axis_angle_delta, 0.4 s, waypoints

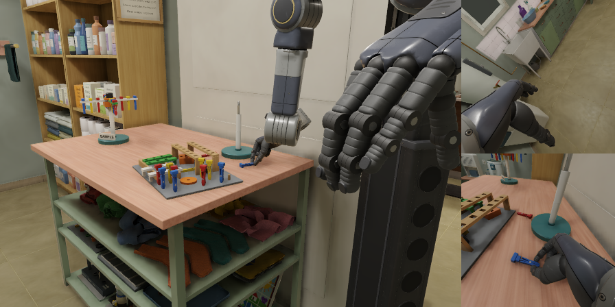R 60 -548 816, 49 8 -87, 16 -99 0, 2, tips 15 34 124, 16 58 126, 7 44 68, -10 41 61, -22 40 55. L 283 405 1129, 0 0 -100, -100 0 0, 96, tips 15 12 123, 21 -106 124, 4 -106 125, -13 -107 122, -28 -104 102. Base. Camera 486 626 1215, -26 -92 -28, -96 27 0

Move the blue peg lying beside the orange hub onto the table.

right position: 0.0 0.0 0.0; gripper: 0.7; thumb: 0.0 -0.4 0.0; index: -0.1 0.4 0.0; middle: 0.0 0.0 0.0; ring: 0.0 0.0 0.1; little: 0.1 0.0 0.0
left position: 0.0 0.0 0.0
base: 0.0 0.0 0.0
